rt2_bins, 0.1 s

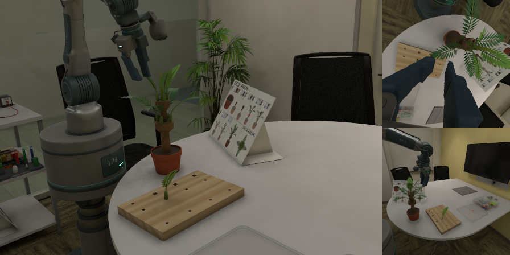R 431 -106 417, 5 27 -96, 25 93 27, 26. Base. Camera 1189 -1202 652, -45 84 -31, 89 46 -5

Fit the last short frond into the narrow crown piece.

0 141 117 120 116 130 149 181 128 128 128
